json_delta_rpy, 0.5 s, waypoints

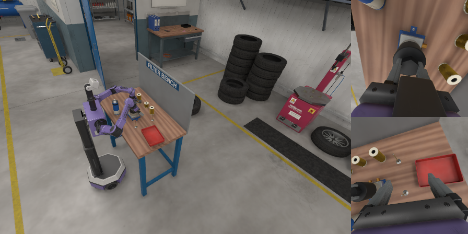R 483 -233 1274, 57 1 -82, 3 -100 0, 94. L 483 25 1179, 0 0 -100, 99 16 0, 41. Base. Camera -14 -1639 2517, 43 62 -66, 86 -50 9

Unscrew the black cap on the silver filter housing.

{"right": {"position": {"x": 0.1, "y": -0.2, "z": -0.1}}, "left": {"position": {"x": -0.6, "y": 0.5, "z": -0.9}, "rotation": {"roll": 0.0, "pitch": 0.0, "yaw": 72.1}, "grip": 0.33}}
